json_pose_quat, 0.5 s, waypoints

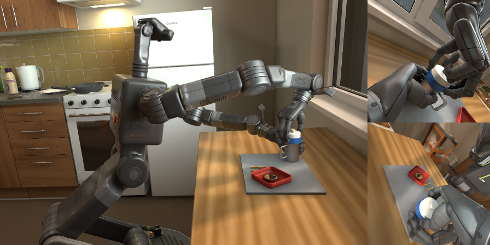R 550 -333 106, 0 -1 -100, -99 -12 0, 52, tips 14 13 124, 25 80 125, 6 79 125, -10 42 56, -22 41 51. L 553 -335 61, -36 -88 -30, -93 38 0, 44, tips 16 -15 124, 22 -73 125, 4 -75 125, -12 -75 121, -28 -70 110. Base. Camera -184 -1141 474, 34 90 -27, 93 -37 -7
{"right": {"position": [0.550, -0.333, 0.106], "rotation": [0.002, 0.748, -0.663, 0.001], "gripper": 0.052, "thumb": [0.014, 0.013, 0.124], "index": [0.025, 0.080, 0.125], "middle": [0.006, 0.079, 0.125], "ring": [-0.010, 0.042, 0.056], "little": [-0.022, 0.041, 0.051]}, "left": {"position": [0.553, -0.335, 0.061], "rotation": [0.489, 0.450, -0.671, 0.331], "gripper": 0.044, "thumb": [0.016, -0.015, 0.124], "index": [0.022, -0.073, 0.125], "middle": [0.004, -0.075, 0.125], "ring": [-0.012, -0.075, 0.121], "little": [-0.028, -0.070, 0.110]}, "base": [0.000, 0.000, 0.000]}

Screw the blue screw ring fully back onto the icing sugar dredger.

{"right": {"position": [0.551, -0.335, 0.107], "rotation": [0.001, 0.577, -0.817, 0.001], "gripper": 0.037, "thumb": [0.018, 0.046, 0.116], "index": [0.022, 0.063, 0.123], "middle": [0.006, 0.064, 0.121], "ring": [-0.010, 0.043, 0.056], "little": [-0.022, 0.042, 0.051]}, "left": {"position": [0.553, -0.334, 0.057], "rotation": [0.489, 0.452, -0.670, 0.328], "gripper": 0.029, "thumb": [0.018, -0.063, 0.106], "index": [0.021, -0.046, 0.116], "middle": [0.004, -0.058, 0.119], "ring": [-0.011, -0.067, 0.119], "little": [-0.027, -0.070, 0.110]}}
